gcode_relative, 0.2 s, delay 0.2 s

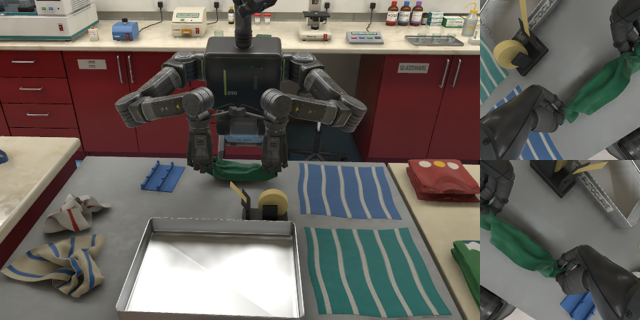R 491 -97 860, -57 -6 -82, 81 7 -58, 0, tips 17 50 119, 26 59 126, 4 56 124, -12 53 122, -28 55 109. L 495 101 860, -58 6 -82, -81 7 58, 0, tips 19 -52 120, 23 -63 128, 4 -44 121, -12 -48 121, -27 -50 109. Base. Camera 1590 65 1520, -86 -5 -51, -5 100 0

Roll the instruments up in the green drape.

T1 G91 G1 X0.7 Y0.2 Z-2.2 A-0.1 B1.4 C0.0 S0.0
T2 G91 G1 X0.9 Y-0.2 Z-3.1 A0.5 B1.1 C0.0 S0.0
